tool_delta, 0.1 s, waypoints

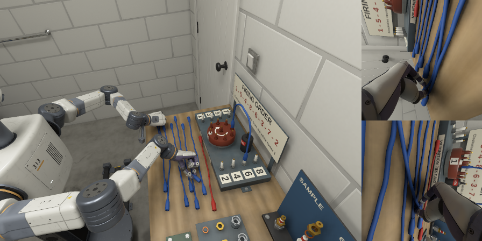R -16 744 465, 39 72 -58, 68 20 70, 4, tips 14 30 125, 16 53 126, 6 45 62, -10 43 55, -22 42 51. L -191 743 813, -6 73 68, -100 1 -10, 4, tips 10 -27 124, 17 -48 124, 7 -44 71, -10 -41 63, -22 -39 57. Base. Camera 1580, -7 67 74, 100 10 0

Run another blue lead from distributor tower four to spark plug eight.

R499501500499500501496t502517495i503483493m500500500r500500500l500500501 L501499503499500500496t505490498i501507498m500500502r500500500l501500500 B500500500
